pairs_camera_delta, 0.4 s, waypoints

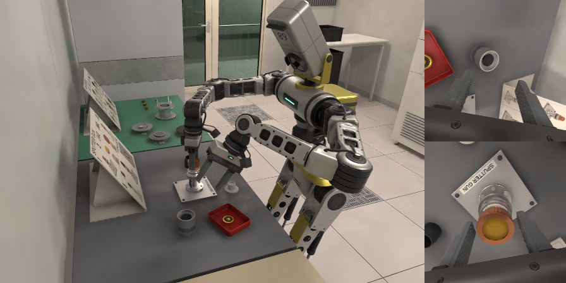R -69 77 1216, -1 90 44, -11 44 -89, 60. L -8 120 971, -53 80 28, -83 -43 -35, 60. Base. Camera 740, 0 -90 -45

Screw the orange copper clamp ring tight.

R: position x=+0 y=+0 z=+0 rotation rx=+0.6 ry=-45.6 rz=-23.0 | L: position x=+0 y=+0 z=+0 | base forward=+0 left=+0 turn_left=+0.0
